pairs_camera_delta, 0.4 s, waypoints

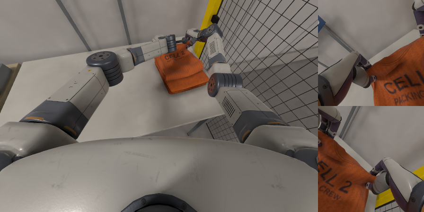R 187 -434 741, -18 13 97, -45 -89 4, 8, tips 15 24 124, 22 48 125, 6 47 125, -12 47 122, -28 88 110. L 9 -383 716, -12 11 99, 29 96 -7, 8, tips 15 -26 124, 21 -49 125, 4 -49 127, -13 -47 121, -28 -49 110. Base. Head 0 63. Camera 1409, 0 -45 -89

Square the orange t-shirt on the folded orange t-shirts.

R: position x=-1 y=-2 z=+1 rotation rx=+0.0 ry=+0.1 rz=+0.0 grip=-8 thumb thumb_x=+4 thumb_y=+34 thumb_z=-13 index index_x=-4 index_y=-20 index_z=-10 middle middle_x=-1 middle_y=-10 middle_z=-6 little little_x=+0 little_y=+1 little_z=+0 | L: position x=-1 y=-1 z=+2 rotation rx=+0.5 ry=+0.0 rz=+0.0 grip=-8 thumb thumb_x=+4 thumb_y=-36 thumb_z=-15 index index_x=-3 index_y=+20 index_z=-11 middle middle_x=+2 middle_y=+12 middle_z=-7 ring ring_x=+0 ring_y=-1 ring_z=+0 little little_x=+0 little_y=+0 little_z=+0 | base forward=+0 left=+0 turn_left=+0.0 | head pan=-0.1 tilt=-0.1
